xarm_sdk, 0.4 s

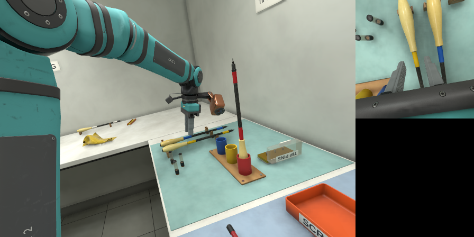R 565 476 820, -20 3 -98, 15 99 0, 36. Base. Camera 293 -201 1092, 31 91 -28, 91 -37 -20
arm.set_servo_cartesian([565.3, 476.0, 819.6, -179.9, -11.9, 171.5])
arm.set_gripper_position(280)
base.move(0.0, 0.0, 0.0)

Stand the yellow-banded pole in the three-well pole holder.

arm.set_servo_cartesian([565.5, 474.8, 802.3, -179.9, -11.9, 171.5])
base.move(0.1, 0.1, 0.0)
